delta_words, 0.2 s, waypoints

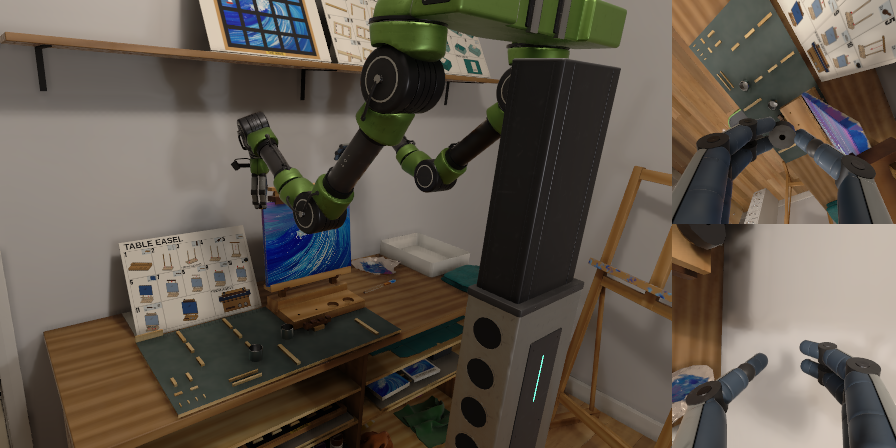R 41 282 1712, -65 60 47, -48 -80 36, 35, tips 0 -26 146, 12 25 146, -12 25 146. L -204 354 1331, 6 99 -8, 4 8 100, 19, tips 0 18 144, 12 -18 146, -12 -17 146. Base. Camera 773, 2 29 96, 100 -6 0

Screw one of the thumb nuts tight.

R left 27 down 6 away 2 tipnear 11 cw 17 tipleft 1 close 1t500500500i500499500m500500500 L right 2 up 48 away 59 ccw 6 close 14t500484494i500516494m500515494 B500500500
